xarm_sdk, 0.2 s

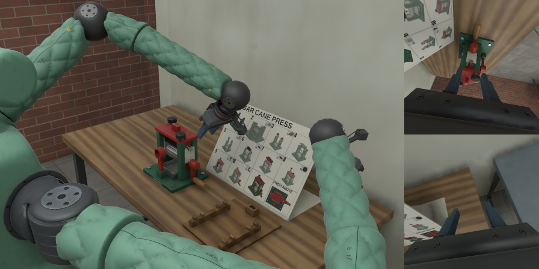R 717 -619 205, 54 -20 -82, -35 -94 0, 58. L 683 -155 242, 14 60 -79, -97 25 1, 42. Base. Camera -270 -845 784, 73 54 -42, 60 -80 0
right.set_servo_cartesian([717.5, -619.1, 204.7, -179.8, -34.8, -20.5])
right.set_gripper_position(449)
left.set_servo_cartesian([683.3, -155.4, 242.0, 178.9, 38.1, -105.1])
left.set_gripper_position(321)
base.move(0.0, 0.0, 0.0)

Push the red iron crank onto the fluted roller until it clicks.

finish()
